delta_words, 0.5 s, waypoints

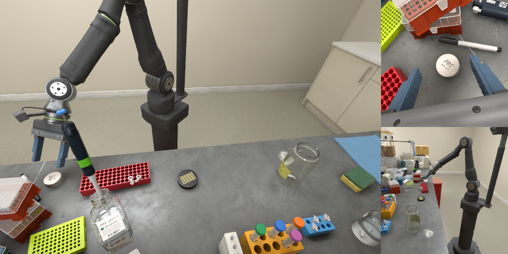R -417 481 355, -15 75 -65, -97 0 23, 77. Camera 566, 4 66 75, 100 -6 0

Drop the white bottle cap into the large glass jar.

R left 4 down 64 near 23 tipaway 0
